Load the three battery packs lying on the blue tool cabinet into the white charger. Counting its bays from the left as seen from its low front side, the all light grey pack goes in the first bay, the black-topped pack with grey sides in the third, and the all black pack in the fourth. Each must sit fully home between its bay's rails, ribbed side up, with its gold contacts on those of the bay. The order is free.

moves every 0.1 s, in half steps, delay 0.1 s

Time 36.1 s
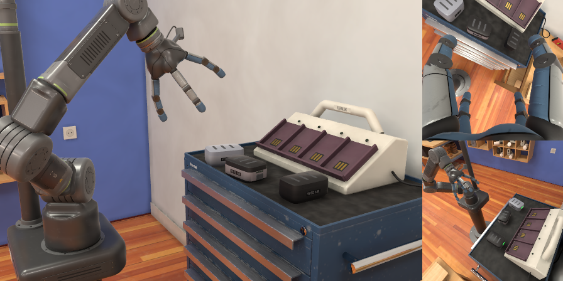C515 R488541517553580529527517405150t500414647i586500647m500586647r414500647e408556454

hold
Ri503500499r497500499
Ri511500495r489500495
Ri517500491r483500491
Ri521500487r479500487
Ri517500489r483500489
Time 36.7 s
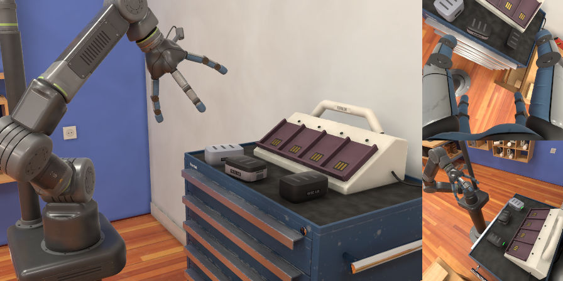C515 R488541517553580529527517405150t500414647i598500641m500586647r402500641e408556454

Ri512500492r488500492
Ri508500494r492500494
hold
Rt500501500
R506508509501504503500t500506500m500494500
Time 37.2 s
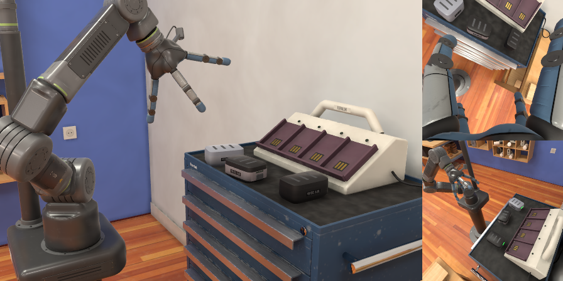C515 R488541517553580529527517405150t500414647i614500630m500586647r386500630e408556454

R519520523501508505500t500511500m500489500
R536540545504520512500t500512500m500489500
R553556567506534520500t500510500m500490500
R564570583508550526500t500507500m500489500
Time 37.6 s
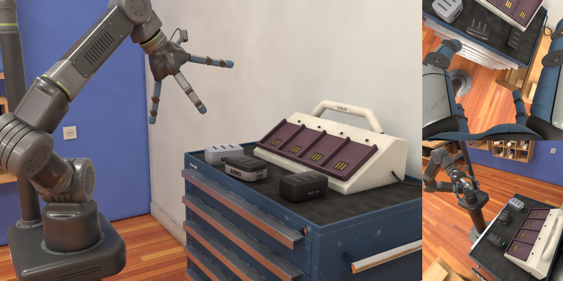C515 R490544520552581528523518404135t500425647i614500629m500576647r386500629e409554455

R571574592509560531500t500505500m500489500
R571576592509568531500t500504500m500489500
R570574589507570530500t500506500m500496500
R568574588507572527500t500507500m500496500e547406620
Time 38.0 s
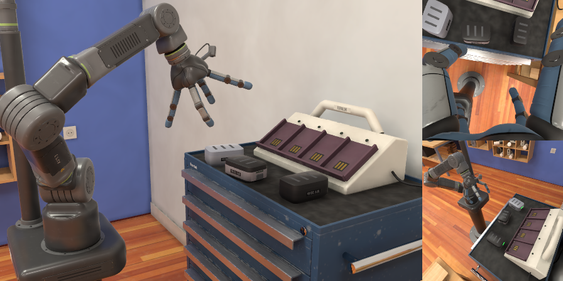C515 R500555533545588517492523403115t500433647i614500629m500563647r386500629e413541465

R569574586505574526500t500508500m500497500e549412635
R566572584504570521500t500508500i499500501m500481499r501500501e550422642
R561568577501564517500t500498500i500500499m500499500r500500499e543434645
R555564571499556513500t500500499m500501500e538450642
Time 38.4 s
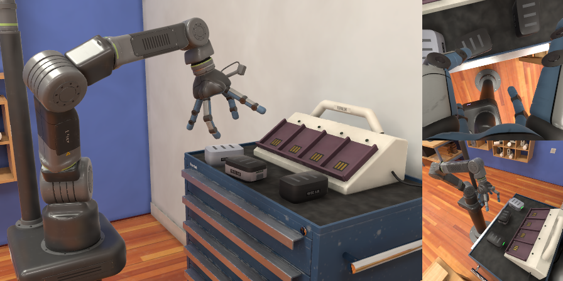C515 R510567546535594504452522415099t500442647i614500629m500557647r386500629e420527485

R551558563499546509500m500507500
R545552557499538506500t500502500i504500496r496500496
R542548551500532504500i504500496r496500496e561504558
R537546543499524502500i504500496r496500496e569516525
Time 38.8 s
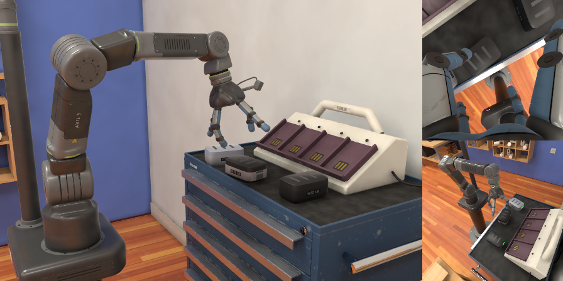C515 R519578558527596494428516433100t500442646i611500632m500557647r389500632e429520508

R530544535499514502500i504500496r496500496e563520508
R518534525i504500496r496500496
R511522513i504500496r496500496
hold
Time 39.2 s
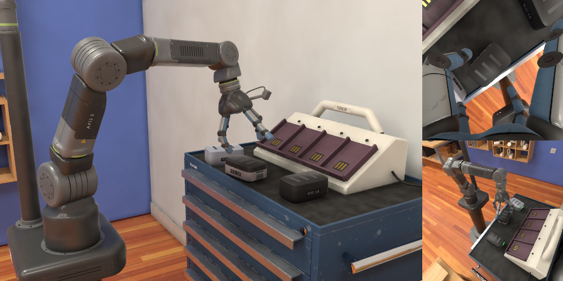C515 R523583562526596491422515439100t500442647i611500632m500558647r389500632e436522510

hold
hold
R500502500i504500496r496500496
R503514499
R504528500
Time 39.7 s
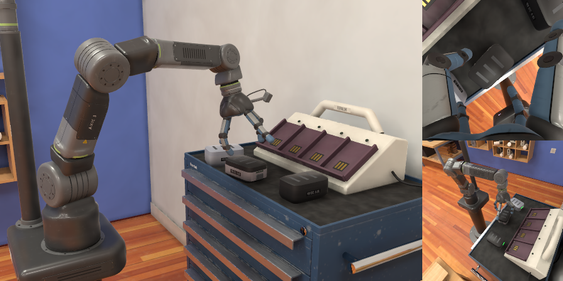C515 R524585563526596491422515439100t500442647i611500633m500558647r389500633e437523510

R505550499i504500496r496500496
R504564500500502500500
R504568498
R503564499i504500496r496500496
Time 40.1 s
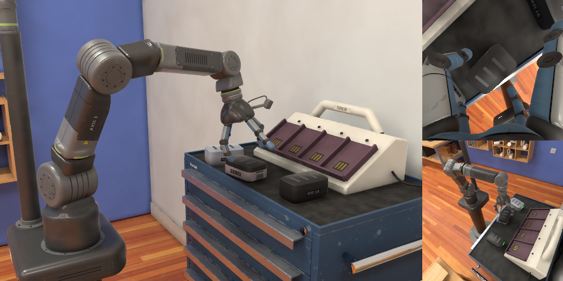C515 R524591563526596491422515439100t500442647i610500633m500558647r390500633e439524509

R502550501
R500536500
R500520500
Ri504500496r496500496
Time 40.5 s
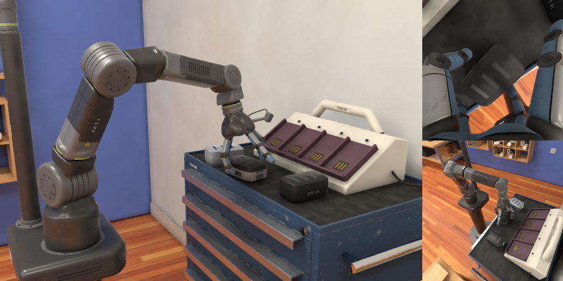C515 R525599563526596491422515440100t500442647i610500633m500558647r390500633e442525508

hold
hold
Rt500502500i505500496m500498500r495500496
Rt500508500m500492500
Rt500511500m500489500
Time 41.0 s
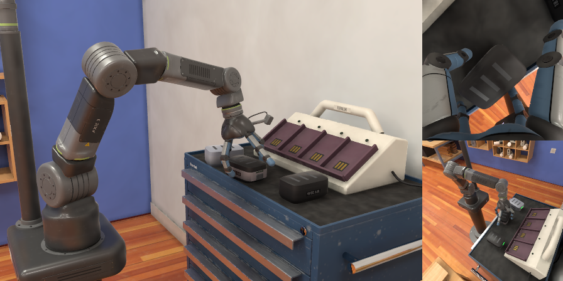C515 R525601563526596491422515440098t500443647i611500633m500557647r389500633e442525508

Rt500511500m500488500
Rt500512500m500488500
Rt500512500m500488500
Rt500509498i500500499m500486497r500500499
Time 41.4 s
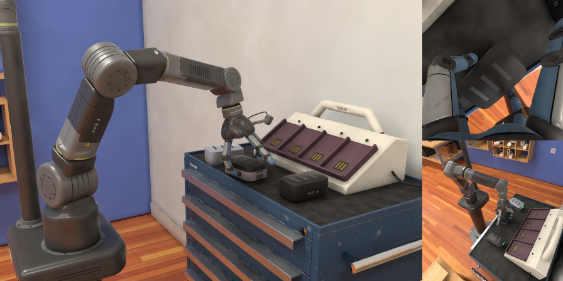C515 R525601563526596491422515440072t500457647i614500630m500545647r386500630e442525508

Rt500523491i498500502m500464486r502500502
Rt500538480i495500504m500446468r505500504
R500500500t500541478i494500505m500444465r506500505
R500496500t500543477i493500505m500442463r507500505
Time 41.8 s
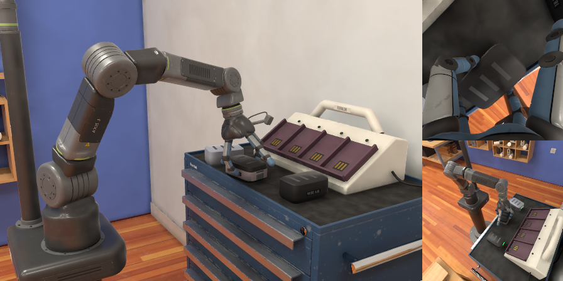C515 R525601563526596491422515440068t500459646i610500633m500543646r390500633e442525508

R503478499t500542478i494500505r506500505e492494505
R509456501501498498500i494500504r506500504e491494506
R528430500502484497500i494500504r506500504e497500498
R546416502504468493500
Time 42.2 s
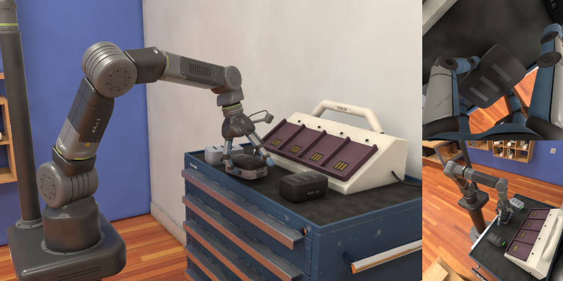C515 R526597563526596491422516439067t500460646i602500639m500543646r398500639e441525508

R562420502506450487500i496500502r504500502
R567434501506438483500
R567450501505432480500i497500501r503500501
R566462500505430477500i496500502r504500502
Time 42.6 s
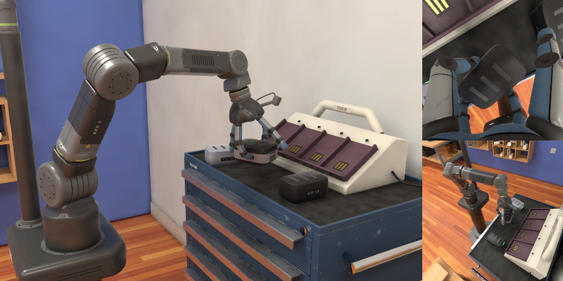C515 R535586564533594502441522422067t500460646i597500642m500543646r403500642e444528503

R564468502504428474500i495500502m501441462r505500502e524534449
R563474501501430471500i495500502r505500502
R561478500501430468500
R561480500497432466500i497500501r503500501
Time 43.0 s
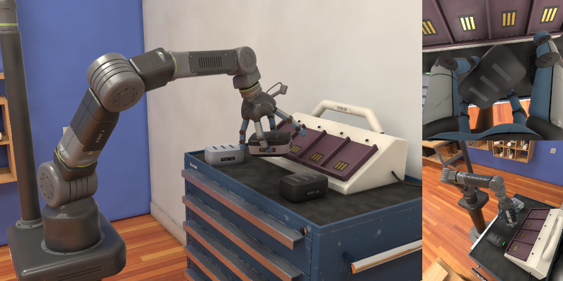C515 R545581564542589518478529407067t500460646i591500644m500543646r408500644e449533495

R563482501497434463500
R564484502496436460500
R569484502495436457500
R575486503494438456500
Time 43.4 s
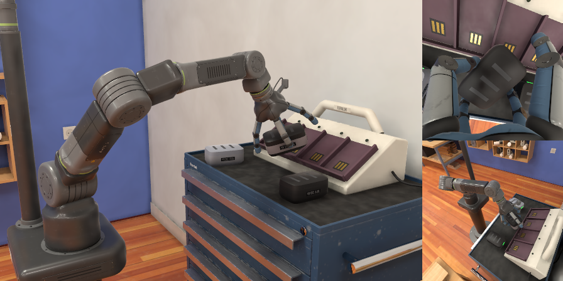C515 R554579565549582531513528405067t500460646i590500645m500543646r410500645e453540489

R584490504494444456500
R590494506494450459500e556568492
R580502504494466471500
R561508504
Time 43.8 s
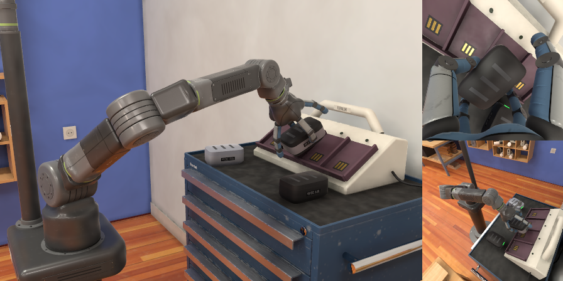C515 R566577566554571545548518414067t500460646i589500645m499543646r411500645e461551484

R535508505
R518504501
R506500501501500498500
hold
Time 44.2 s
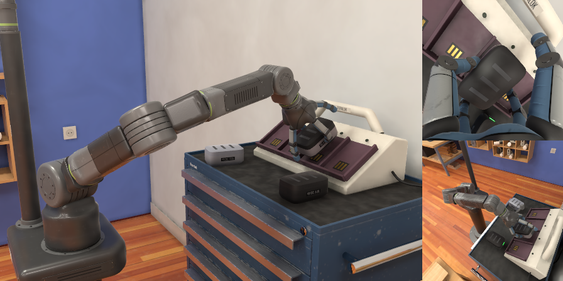C515 R574578567555568548556513418067t500460646i589500645m499543646r411500645e466555487

hold
hold
R502504501
R506512506
R509520508498500499500
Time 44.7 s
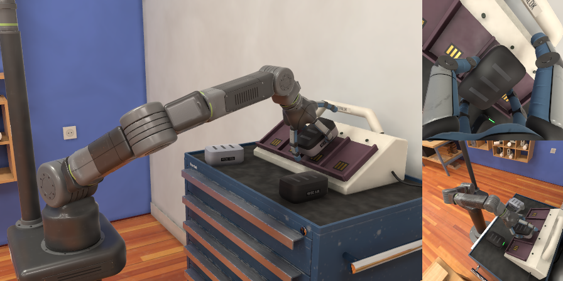C515 R575578567555567549556513418067t500460646i589500645m499543646r411500645e466556487

R512526512
R508528510498498499500t500541479m503442463
R503528507
R499522502
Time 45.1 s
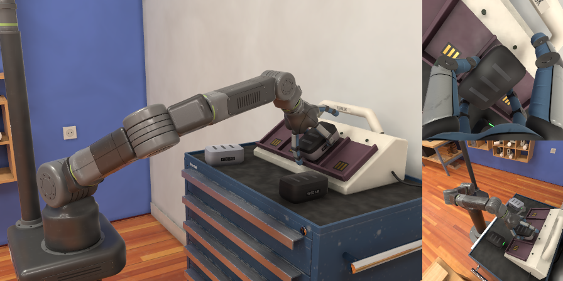C515 R576582569555568548556512418067t500460646i589500645m500543646r411500645e468557487

R495516497
hold
Rm499442463
hold
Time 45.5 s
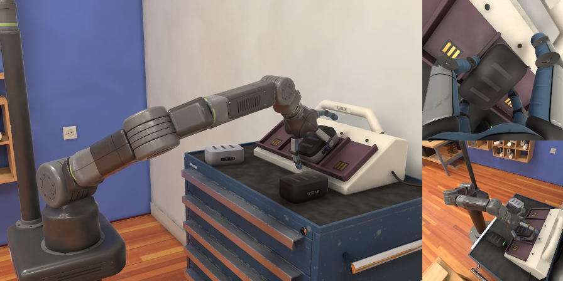C515 R576585569556568548556512418067t500460646i589500645m503543646r411500645e467557486

hold
Rt500523492m499465487
R500502500t500501500m500499500
Rt500499500m500501500
Rt500499500m500501500
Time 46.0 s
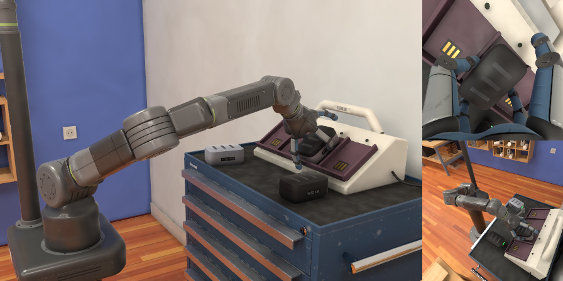C515 R576585568556568548556512418071t500458646i589500645m503545647r411500645e467557486

Rt500499500m500501500
Rt500498500i502500499m500501500r498500499
Rt500495500i511500495m499503500r489500495
Rt500495500i514500492m498504500r486500492
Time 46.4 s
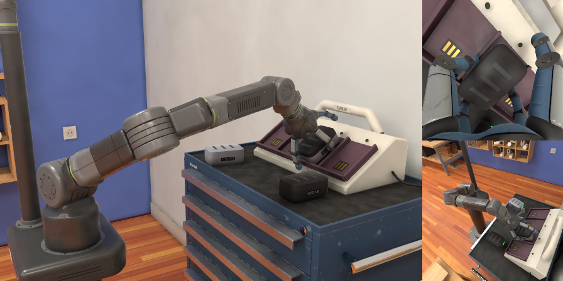C515 R576585568555568548556512418076t500455646i592500644m503547646r408500644e467558486

R500498500i517500490m498503500r483500490
R492484493t500493500i514500490m498507500r486500490
R483466485499500502500t500490500i511500492m499509500r489500492
R469452458496500507500i507500495r493500495
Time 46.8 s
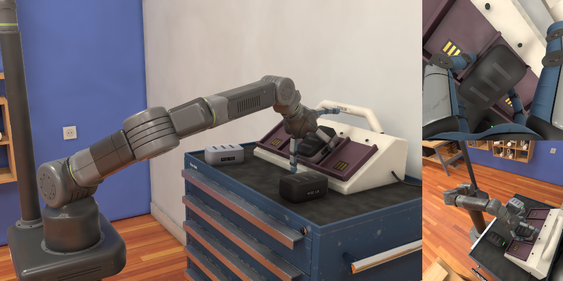C515 R575584568555568549557512418087t500449646i609500634m500552647r391500634e467558486

R459448433492500516500i504500497r496500497
R456460410486500527500
R459480402484500535500
R463498403481500540500e498484515
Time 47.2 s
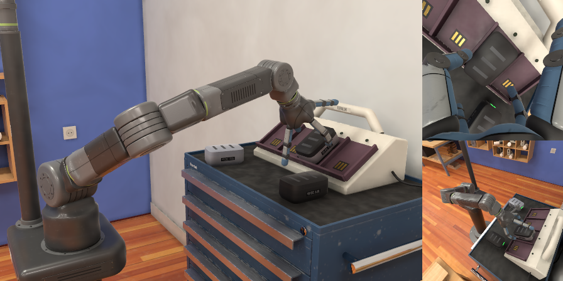C515 R569577558549574545555513418100t500442646i614500630m500558647r386500630e463555484

R468510406480500541500
R472518408477502542500
R474526407477502542500
R476532404479502539500
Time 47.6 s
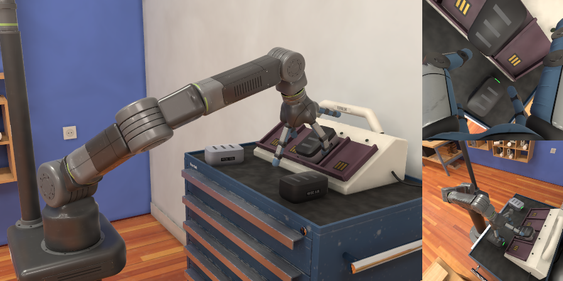C515 R564579543532588536552516416100t500442646i614500630m500558646r386500630e464553486

R477538407481502535500
R482538421484500526500
R487532445
R494520468495500509500
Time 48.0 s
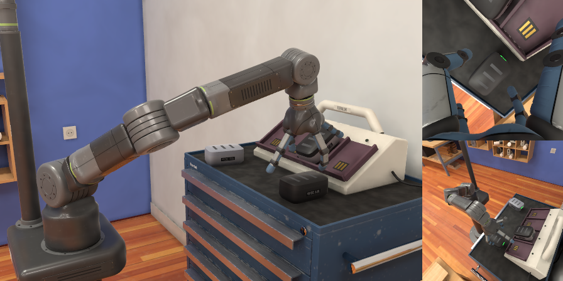C515 R560585529516595527548516414100t500442646i614500630m500558646r386500630e467555489

R498510485
R499504495
hold
hold
R500500500
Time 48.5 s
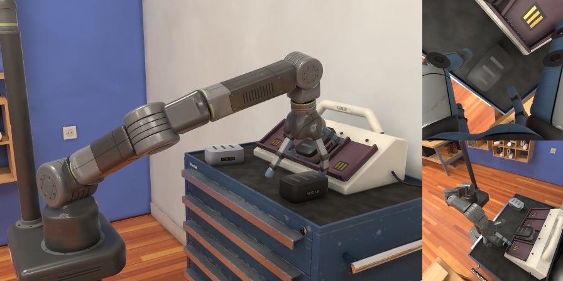C515 R560586526513596525548516414100t500442646i614500630m500558646r386500630e467556488

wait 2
R499520502
R500540504
R500562504
R500568504e491514473
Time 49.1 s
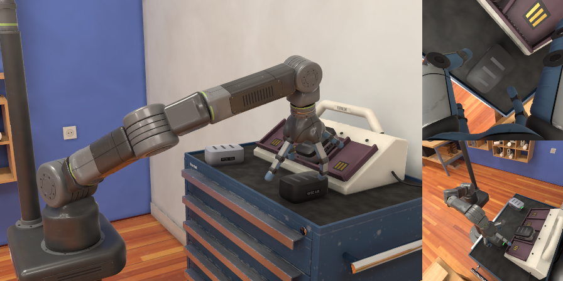C515 R560590526513596525548516414100t500442646i614500630m500558646r386500630e467556487

R499560502
R500546500
hold
R500514500
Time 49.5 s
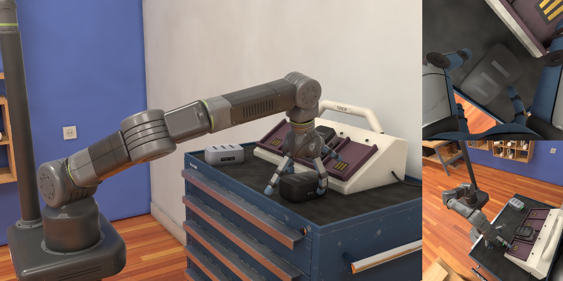C515 R560599526513596525548516414100t500442646i614500630m500558646r386500630e466558484

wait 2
R500500500
hold
Rt500504500m500497500
Rt500509500m500491500
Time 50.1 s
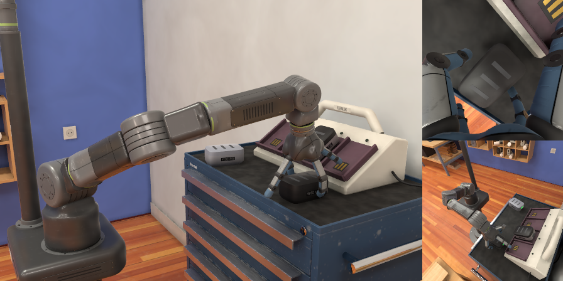C515 R560600526513596525548516414099t500443646i614500630m500558646r386500630e466559483

Rt500513500m500488500
Rt500512500m500488500
Rt500511500m500488500
Rm500492500
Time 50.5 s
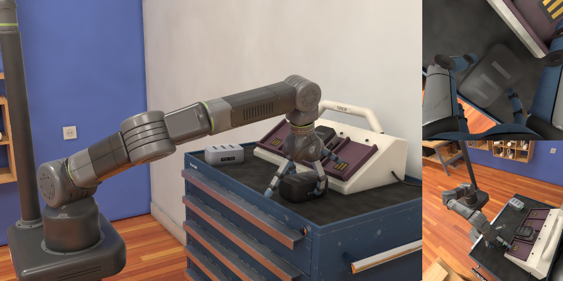C515 R560600527513596525548516414074t500456646i614500630m500546647r386500630e466559483

Rt500511498i499500501m500483496r501500501
Rt500527490i496500503m500460484r504500503
Rt500541479i494500505m500444466r506500505
Rt500541478i494500505m500444465r506500505
R500496500t500543477i494500505m500443463r506500505
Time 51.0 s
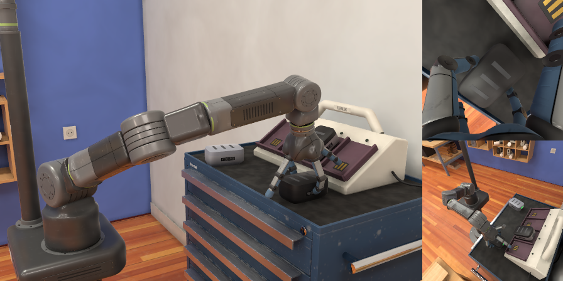C515 R560600527513596525548516414068t500459646i611500632m500543646r389500632e466559483

R502480501t500542478i494500505r506500505
R503458502501502498500i493500505m500442463r507500505
R514430511506500490500
R526414518512500479500
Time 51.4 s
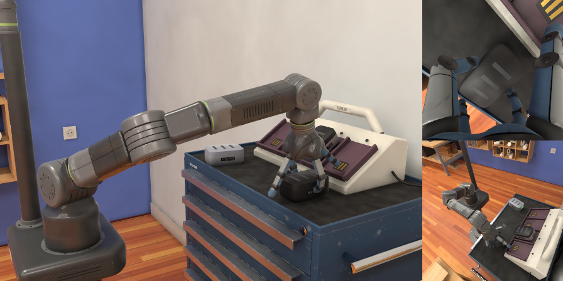C515 R560598527514596525548516414067t500460645i604500638m500543646r396500638e466558484

R538412526517500468500r503500502
R545424530520500463500
R549440532522500460500
R551452536522500460500e486504477
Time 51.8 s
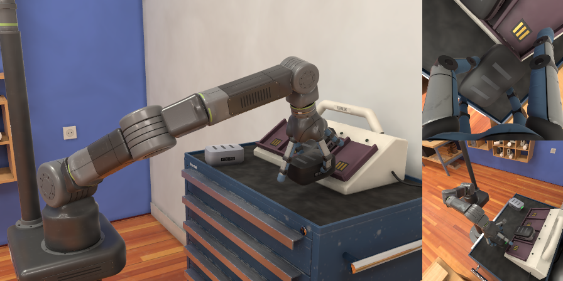C515 R566584531528590534550516415067t500460645i598500642m500543646r400500641e465557484

R555460536523500458500e488508477
R560466541522500460500
R566474545522500460500
R571482548519500465500
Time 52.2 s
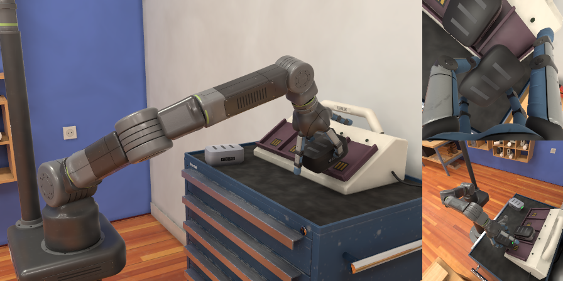C515 R574579536544579543553515417067t500460645i598500642m499543646r401500641e464558481

R563494543514500473500
R548504533
R526506518
hold
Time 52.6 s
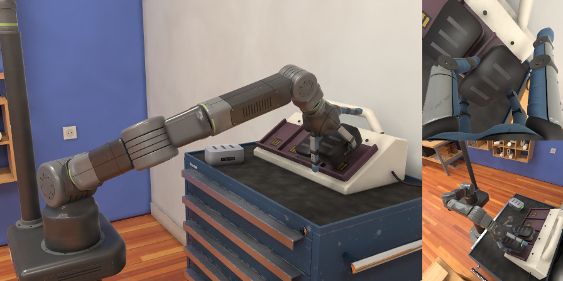C515 R584577543556567549555514418067t500460645i598500642m499543646r401500641e467562482

hold
hold
hold
R503504502499500497500
R508510507498500496500t500541479m503442463
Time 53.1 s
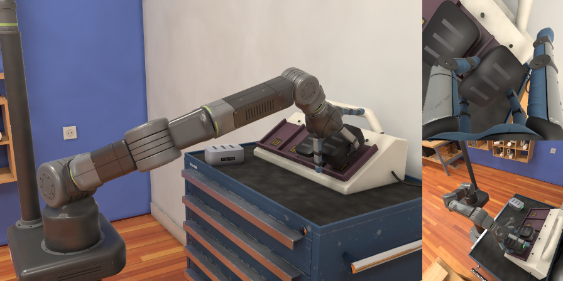C515 R586577544557566549556514418067t500460645i598500642m498543646r401500641e468563483

R511518509497498493500
R512524512495498492500
R509526508
R504526505
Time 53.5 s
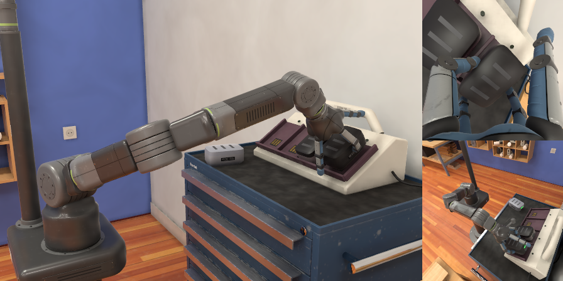C515 R588580546558565548557510418067t500460645i598500642m500543646r401500641e469564483

R500522500
R495514497
R495508497
hold
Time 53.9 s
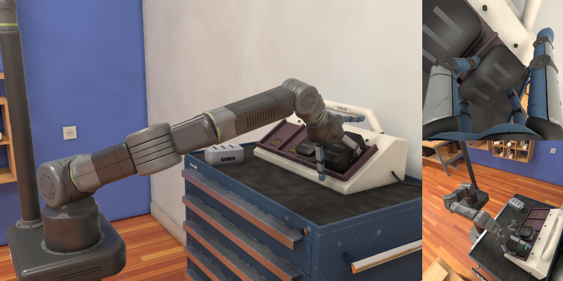C515 R588583546559565548557509418067t500460645i598500642m501543646r401500641e469565482

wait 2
Rt500532486i502500499m499452476
R500502500t500512497i501500500m499482496
Rt500499500m499500500
Rt500499500m500501500
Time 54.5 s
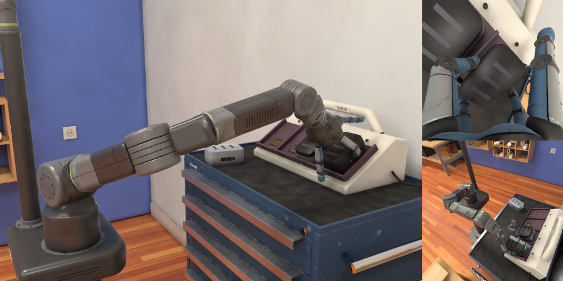C515 R587584546559565548556509418068t500460646i599500642m502543646r401500641e468565481

Rt500499500m500501500
Rt500499500i501500500m500501500
Ri502500499r499500499
hold
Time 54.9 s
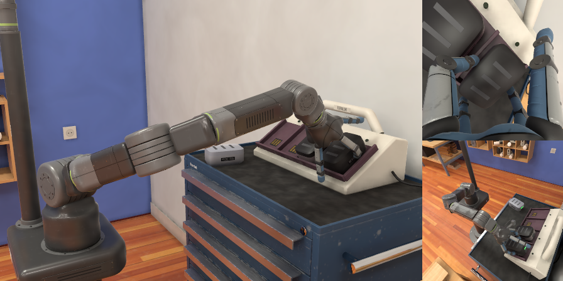C515 R587584546559565548557509418074t500456646i597500642m502546646r401500641e468565481

hold
hold
hold
R493486496e493486500
R484470492
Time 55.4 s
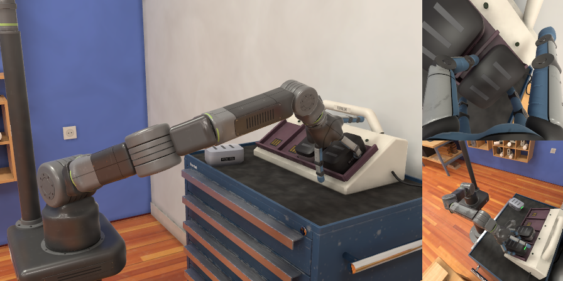C515 R587584546559565548557509418074t500456646i599500641m501546646r400500640e468565481

R467450492
R453438497499500502500
R428432515497502505500
R406434536495504509500
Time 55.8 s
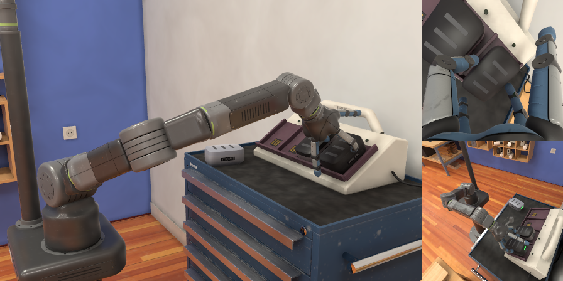C515 R584578545559565548557509418075t500456646i599500641m501547647r400500640e465561480

R389448556492506514500t500499500i507500495m499499500r493500495
R380464570490508517500t500498500r489500492e441420513
R380482582487510522500i512500491r489500491e446420528
R380496586485512524500i510500492r491500493e454422542
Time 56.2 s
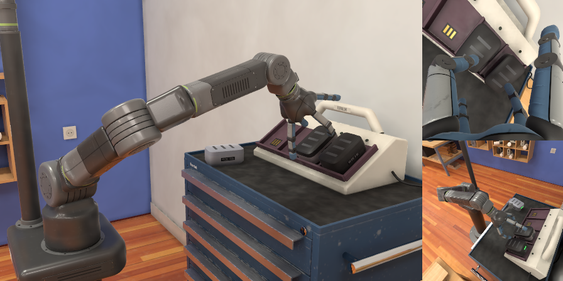C515 R568569552557570544554509416075t500456646i603500638m501546646r395500637e457551479

R383506593483514527500
R385512594482516529500t500499501i504500496r497500497
R388518596481516528500r499500499
R390522597481516528500i503500497
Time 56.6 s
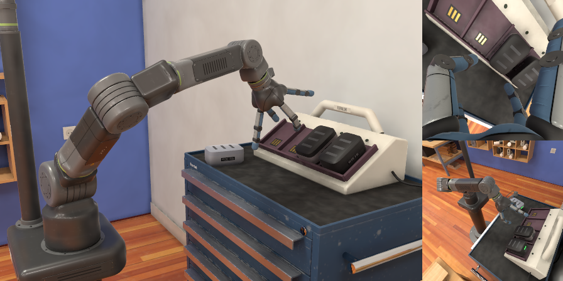C515 R549569565549580534546509412076t500454646i612500631m501546646r386500630e450539486

R390528597481516528500
R392532598482516526500i504500496e492460582
R394538597483514525500i504500496e494466583
R396542598482514522500
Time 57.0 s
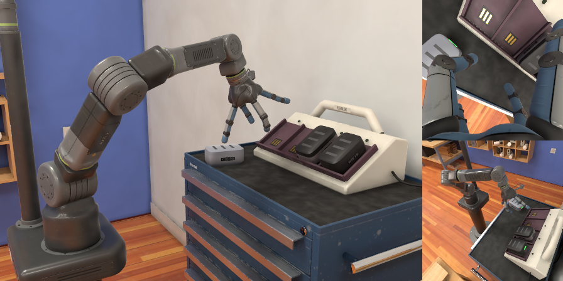C515 R532574580539590521537506407076t500454647i612500632m501546646r385500629e448532498

R401546594484512518500
R409548588486510515500
R431544568
R452538548496504507500
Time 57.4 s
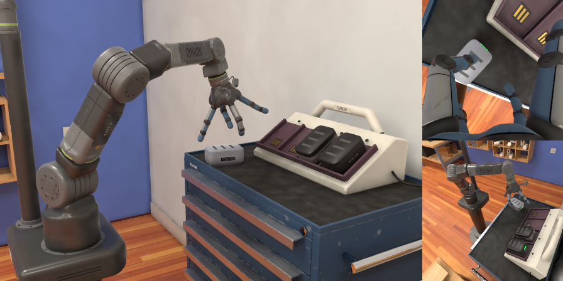C515 R516581594530595511530501405076t500454647i611500632m501546646r385500629e448528510

R473524526
hold
hold
hold
